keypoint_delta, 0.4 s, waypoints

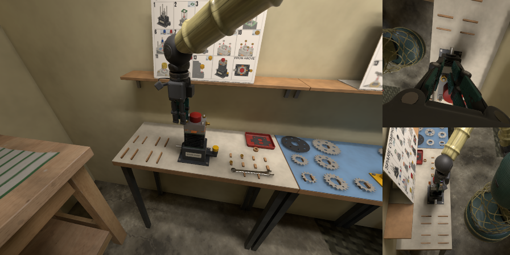R -40 288 484, -1 100 1, 31 0 95, 19. Camera 508, 0 57 82, 100 0 0

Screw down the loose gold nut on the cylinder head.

R503500484528500505470500492
